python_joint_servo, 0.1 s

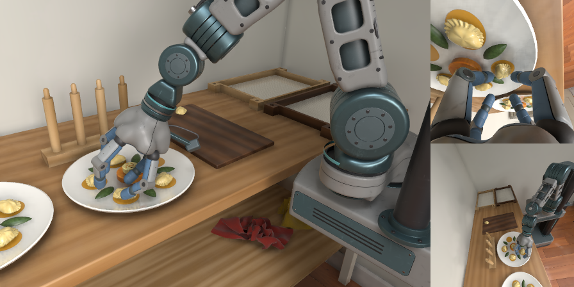R joints -94 62 14 125 -12 13 -62, 381 448 51, 29 41 -87, -21 91 36, 53, tips 0 -36 157, 36 0 158, 0 36 158, -36 0 158. Torso joints 571. Base. Camera -176 720 435, 64 -62 -45, -68 -73 4
arm.servo_j([-1.637, 1.084, 0.238, 2.184, -0.202, 0.229, -1.082])
arm.gripper.move(0.053)
arm.move_thumb(0.000, -0.036, 0.157)
arm.move_index(0.036, 0.000, 0.158)
arm.move_middle(0.000, 0.036, 0.158)
arm.move_ring(-0.036, 0.000, 0.158)
torso.move(0.571)
base.move(0.000, 0.000, 0.000)

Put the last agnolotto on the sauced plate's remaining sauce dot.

arm.servo_j([-1.629, 1.100, 0.172, 2.186, -0.186, 0.285, -1.040])
arm.gripper.move(0.057)
arm.move_thumb(0.000, -0.038, 0.157)
arm.move_index(0.038, 0.000, 0.158)
arm.move_middle(0.000, 0.038, 0.158)
arm.move_ring(-0.038, 0.000, 0.158)
